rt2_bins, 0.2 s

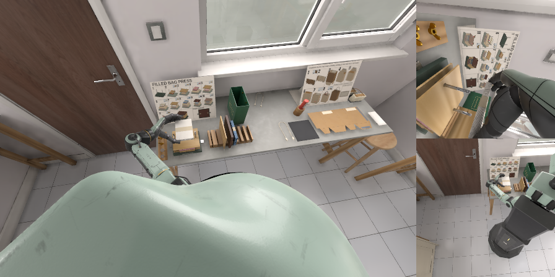R 400 467 901, 60 -65 -47, 75 66 5, 115, tips 19 -22 142, 28 136 143, 5 127 147, -16 128 145. Base. Head 34 60. Camera 85 39 1661, 42 28 -86, 56 -83 0

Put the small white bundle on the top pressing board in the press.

0 126 130 124 128 128 128 0 128 128 128 128 128 128 128 128 128 128 128 128 128 128 128 128 128
